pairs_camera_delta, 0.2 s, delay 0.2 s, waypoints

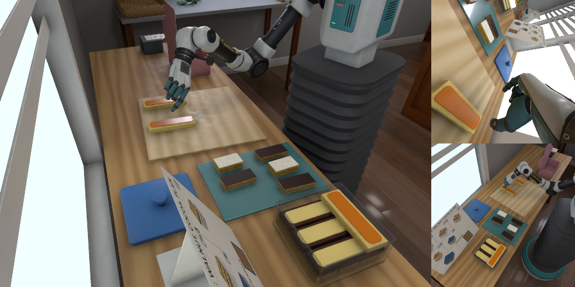R -149 -140 1041, -53 77 35, 32 57 -76, 45, tips 15 6 124, 16 87 126, 6 44 74, -10 40 66, -21 39 59. Base. Camera 647, -1 -80 -60

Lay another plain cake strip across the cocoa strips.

position x=+1 y=+1 z=-1 rotation rx=-0.1 ry=-0.6 rz=-0.5 grip=-1 thumb thumb_x=+0 thumb_y=+0 thumb_z=+0 index index_x=+0 index_y=+0 index_z=+0 middle middle_x=+0 middle_y=+0 middle_z=+0 ring ring_x=+0 ring_y=+0 ring_z=+0 little little_x=-1 little_y=+0 little_z=+0 | base forward=+0 left=+0 turn_left=-2.4
